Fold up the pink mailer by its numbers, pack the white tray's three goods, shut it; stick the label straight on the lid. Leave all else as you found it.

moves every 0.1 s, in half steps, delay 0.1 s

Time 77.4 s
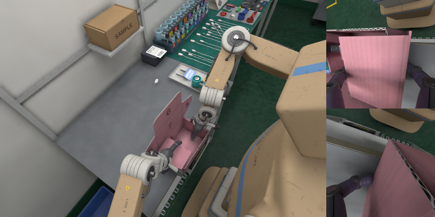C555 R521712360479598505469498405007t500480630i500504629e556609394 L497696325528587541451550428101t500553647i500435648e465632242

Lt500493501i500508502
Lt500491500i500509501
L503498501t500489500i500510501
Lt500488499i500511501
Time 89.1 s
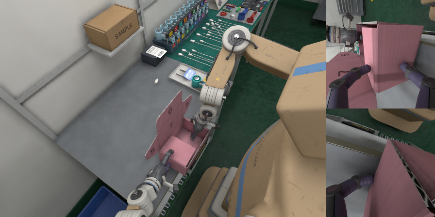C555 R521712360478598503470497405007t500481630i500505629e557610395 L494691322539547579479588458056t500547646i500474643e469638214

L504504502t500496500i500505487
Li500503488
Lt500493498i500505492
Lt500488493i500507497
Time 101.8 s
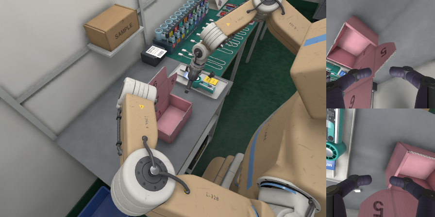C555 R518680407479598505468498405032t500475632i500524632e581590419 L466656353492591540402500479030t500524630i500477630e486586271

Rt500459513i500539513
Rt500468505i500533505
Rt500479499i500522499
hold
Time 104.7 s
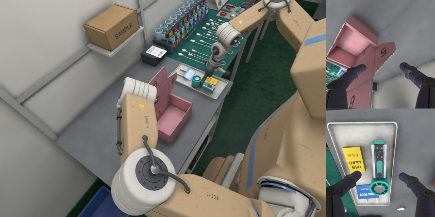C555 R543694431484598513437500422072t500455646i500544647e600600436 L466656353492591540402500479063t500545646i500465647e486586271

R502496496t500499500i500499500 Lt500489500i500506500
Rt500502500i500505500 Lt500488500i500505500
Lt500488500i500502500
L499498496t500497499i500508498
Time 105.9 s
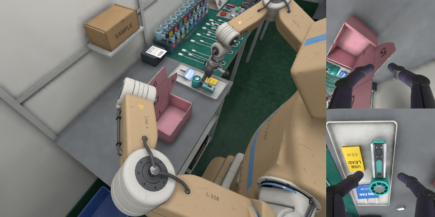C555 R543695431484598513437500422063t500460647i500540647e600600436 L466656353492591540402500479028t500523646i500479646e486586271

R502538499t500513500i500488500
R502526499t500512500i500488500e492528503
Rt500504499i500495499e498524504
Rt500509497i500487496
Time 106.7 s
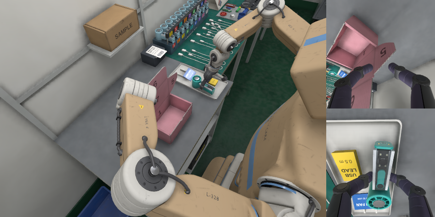C555 R543703431484598513437500422021t500481645i500519645e599607437 L466656353492591540402500479029t500523646i500477647e486586271

R501490497
R502480496i500478491
R502454496
R499432496500498500500t500514495i500479492
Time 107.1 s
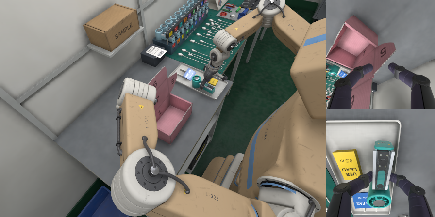C555 R543702431484598513437500422021t500481645i500519646e599606437 L466656353492591540402500479029t500523646i500477647e486586271

R490422482500488500500 L502496496
R481424465500474500500
R465432444500460500500
R454448429500450500500t500513495i500481492
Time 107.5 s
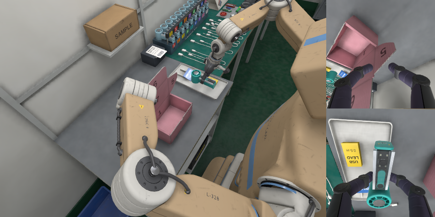C555 R541687427482598511445500416021t500481645i500519646e600598435 L466656353492591540402500479029t500523646i500477647e486586271

R446462423502446499500t500512496i500481493e447474461
R442474421500448500500i500482493e441480456
R439484421500450500500
R436492420500452500500
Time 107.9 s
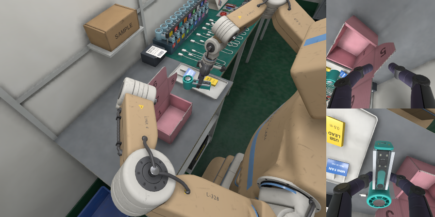C555 R529679411480598505480500402021t500481646i500519646e591592428 L466656353492591540402500479029t500523646i500477647e486586271

R433496420498452501500t500511496i500483494
R436498423498454501500i500484494
R437498429499458503500
R438498433501466502500t500510496
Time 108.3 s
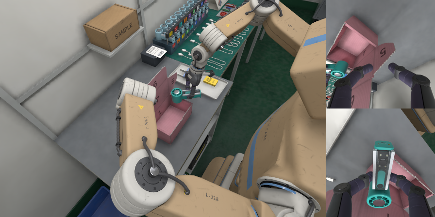C555 R515678395480598497515500401021t500481646i500519646e578593417 L466656353492591540402500479029t500523646i500477647e486586271

R436500437501474502500
R438506445498480501500
R450524459498486501500
R465544473501492502500
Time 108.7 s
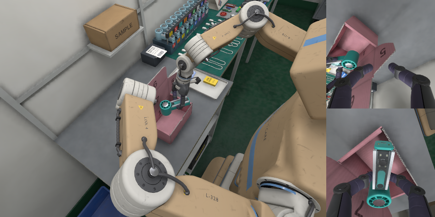C555 R501679381481598493535500406021t500481646i500519646e566596402 L466656353492591540402500479029t500523646i500477647e486586271

R484558491t500511496i500483494
R496566501
R501570504499500503500e489548498
R499566503e490544492
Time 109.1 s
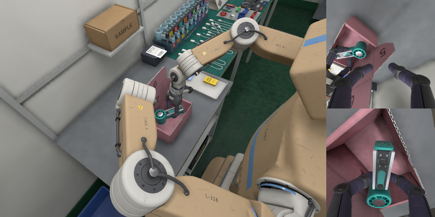C555 R496692378481598492539500408021t500481646i500519646e561605396 L466656353492591540402500479029t500523646i500477647e486586271

R501544502
R503526501
R504510502
R503504501
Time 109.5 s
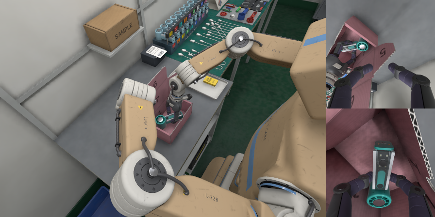C555 R495702378481598492539500408021t500481646i500519646e559611395 L466656353492591540402500479029t500523646i500477647e486586271

hold
R504498499
hold
hold
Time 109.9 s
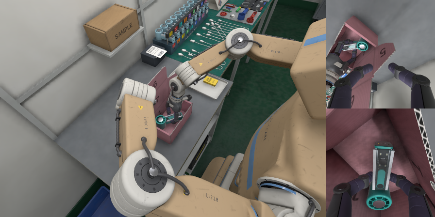C555 R495703378481598492539500408021t500481646i500519646e559612395 L466656353492591540402500479029t500523646i500477647e486586271

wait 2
R506498501
R507498503 L506496501
R507498503
hold
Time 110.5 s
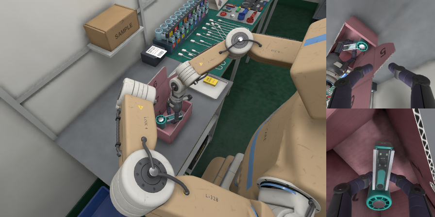C555 R495704378480598492539500408021t500481646i500519646e560612396 L466656353492591540402500479029t500523646i500477647e486586271

hold
Rt500508497i500487495 L503498501
R504496499t500503499i500495499
R504494499t500499500i500501500
R504486499t500497500i500503500
R503458501t500496500i500505500
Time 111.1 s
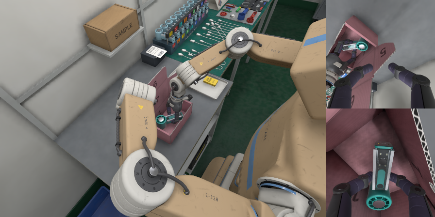C555 R496703379481598492539500408023t500480646i500520646e560612396 L466656353492591540402500479029t500523646i500477647e486586271

R503430501t500484500i500516500
R506418501t500471499i500530499
R511422505499498498500t500472500i500528500
R530446537499490498500t500483500i500518500
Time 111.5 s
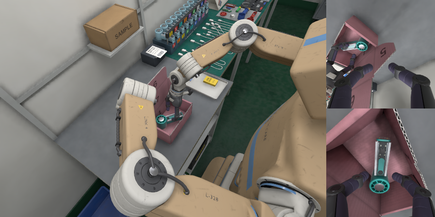C555 R496691379480598492539501408056t500463646i500536647e561604397 L466656353492591540402500479029t500523646i500477647e486586271

R554472569500482500500t500494500i500506500
R567484588500478500500t500499500
R571486590500476500500e558474572
R571488587499476498500
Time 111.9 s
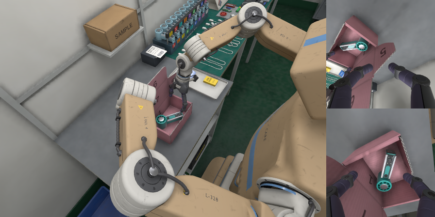C555 R504684391481598490549501413090t500446646i500553647e570597409 L466656353492591540402500479029t500523646i500477647e486586271

R572492584499478498500
R572500581499480498500
R573506579502480499500
R574512578502480499500e554516548
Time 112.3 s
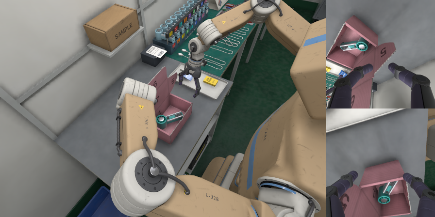C555 R519682409483598486563500422090t500446646i500553647e584593423 L466656353492591540402500479029t500523646i500477647e486586271

R576516576500480500500e558528550
R577518574500482500500e558534546
R579520574502482499500e557530538
R577518574502480499500e552528530
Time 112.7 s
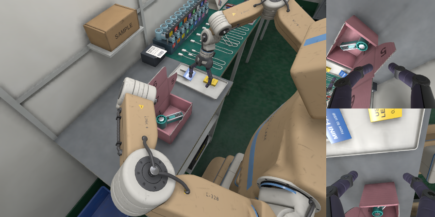C555 R535686426485598484573500432090t500446646i500553647e598597434 L466656353492591540402500479029t500523646i500477647e486586271

R577520574502480499500e548528525
R567530563500484500500e538536520
R553542549500488500500e522538514
R535554530502492499500
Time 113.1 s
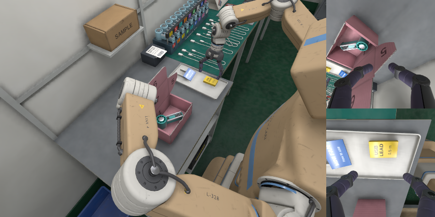C555 R551692441487598482582500442090t500446646i500553647e610604440 L466656353492591540402500479029t500523646i500477647e486586271

R515558512
R504538499
hold
R499496496
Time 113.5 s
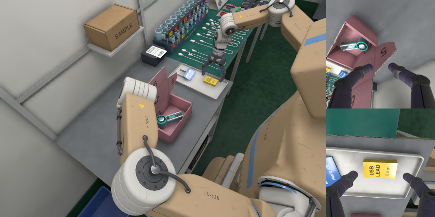C555 R555702446489598482584500445089t500446646i500553647e611610442 L466656353492591540402500479029t500523646i500477647e486586271

hold
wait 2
R499496496
R497496495 L499498496
hold
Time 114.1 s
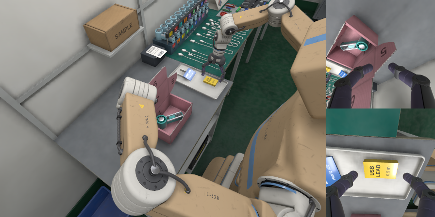C555 R555703445488598483584500445090t500446646i500553647e611610442 L466656353492591540402500479029t500523646i500477647e486586271

hold
hold
R502510496t500510500i500491500
R502524496t500513500i500488500
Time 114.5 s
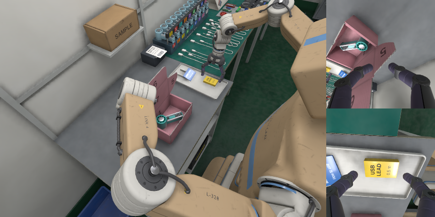C555 R554703445488598483584500445090t500446646i500553647e611610442 L466656353492591540402500479029t500523646i500477647e486586271

R502526499t500507500i500495500
R501520497t500499500i500497500
R501510497t500501500i500494500
R501502497500500500500t500504500i500491500
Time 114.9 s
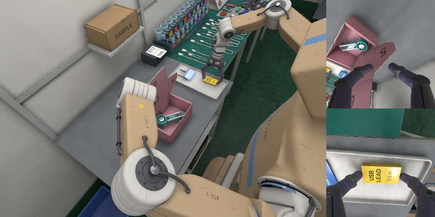C555 R555708445488598482584500445074t500455646i500545647e610613442 L466656353492591540402500479029t500523646i500477647e486586271

Rt500508499i500489499
Rt500510499i500487499
Rt500511499i500485498
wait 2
R502490496
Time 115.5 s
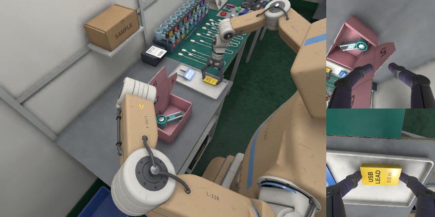C555 R554709445488598482584500445069t500457646i500543647e609614442 L466656353492591540402500479029t500523646i500477647e486586271

R502480496
R501456497
R498432494500502500500
R489426476500506500500 L501498494
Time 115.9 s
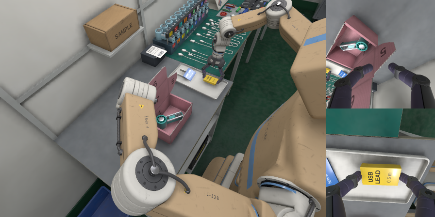C555 R554704445488598482584500445069t500457646i500542646e611611442 L466656353492591540402500479029t500523646i500477647e486586271

R475430456500512500500
R461446435501520497500
R452458422499526498500
R448466417500528500500e457484483
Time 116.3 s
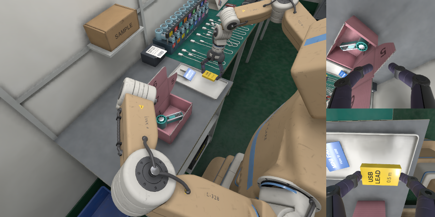C555 R549691437487598484578500438069t500457646i500542646e610605440 L466656353492591540402500479029t500523646i500477647e486586271

R449468414500528500500e452482479
R444472414500530500500e442486474
R442476414498532501500
R438484416498536501500
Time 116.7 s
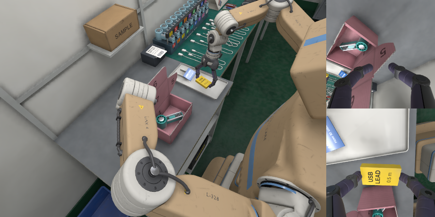C555 R540685422484598487566500425069t500457646i500542646e601601437 L466656353492591540402500479029t500523646i500477647e486586271

R436490420498540501500
R433492422498544501500
R432496421500544500500
R431498423500542500500
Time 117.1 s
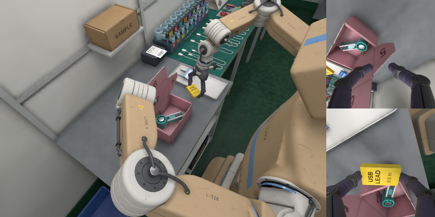C555 R524683403481598492539500408069t500457646i500542646e586601428 L466656353492591540402500479029t500523646i500477647e486586271

R431498423500542500500
R434498428499536503500
R439504435499528503500
R449518450501520502500
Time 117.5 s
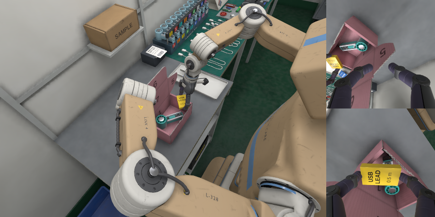C555 R509683387480598498511500401069t500457646i500542646e570603412 L466656353492591540402500479029t500523646i500477647e486586271

R457534462501514502500
R473550482
R488560496e486536483
R498546504
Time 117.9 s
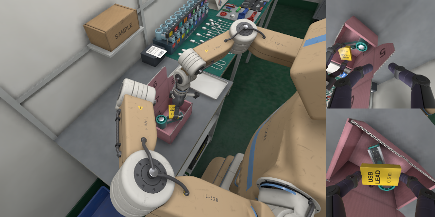C555 R499690379480598500500500400069t500457646i500542646e561609399 L466656352492591540402500479029t500523646i500477647e486586271

R502524503
R506510501
hold
hold
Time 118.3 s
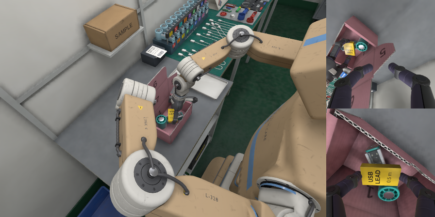C555 R498698379479598500500500400069t500457646i500542646e561612399 L466656353492591540402500479029t500523646i500477647e486586271

R503498501
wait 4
R506498501 L504496502
R507500503 L507496503
hold
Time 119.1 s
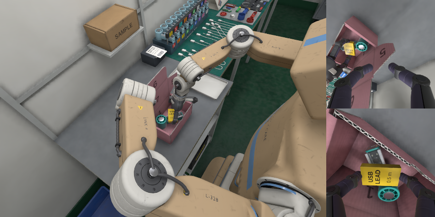C555 R498698379479598500500500400069t500457646i500542646e561612399 L466656353492591540402500479029t500523646i500477647e486586271

hold
R506498501
hold
Rt500507500i500491500
Rt500502500i500498500
R503496501t500498500i500501500
R503494501t500496500i500503500
